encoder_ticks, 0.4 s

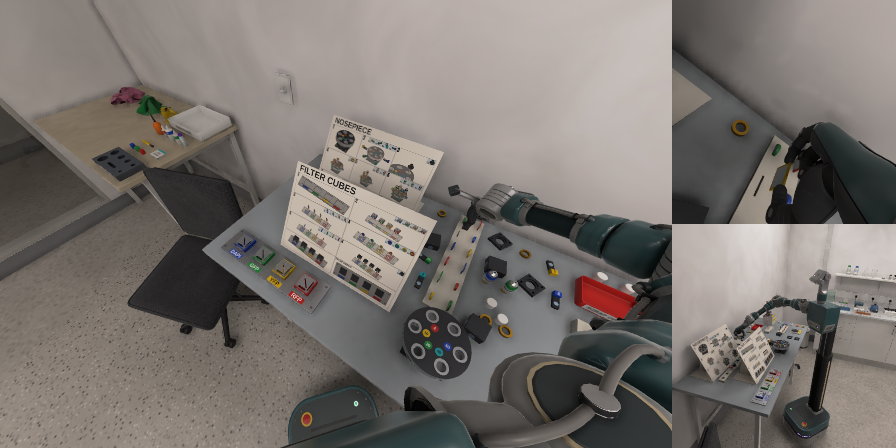R joints 58 80 -85 83 46 -44 76, 498 -569 78, 1 0 -100, 69 -73 0, 16, tips 17 25 106, 18 68 108, 6 44 63, -10 42 57, -22 41 51. Torso joints 823. Base. Head -14 51. Camera 127 -25 679, 61 -15 -78, -24 -97 0
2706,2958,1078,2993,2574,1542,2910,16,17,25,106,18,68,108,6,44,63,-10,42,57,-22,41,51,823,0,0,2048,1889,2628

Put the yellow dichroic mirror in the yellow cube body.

2784,3037,1161,3093,2660,1437,2757,1,18,30,105,19,60,105,6,45,63,-10,43,56,-21,41,51,823,0,0,2048,1889,2628
